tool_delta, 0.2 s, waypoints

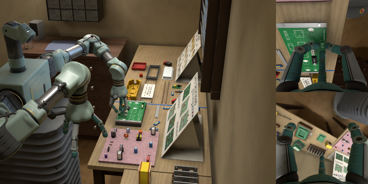R -193 666 954, 0 100 0, 14 0 99, 142, tips 0 -82 147, 71 41 147, -71 41 147. L -103 935 1615, 1 100 -5, -93 -1 -36, 20, tips 0 18 146, 15 -9 146, -16 -9 147. Base. Camera 984, 0 46 89, 100 0 0

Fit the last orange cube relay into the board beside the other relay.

R500500500 L531492489500499500507t500503500i504498500m497499500 B500500500
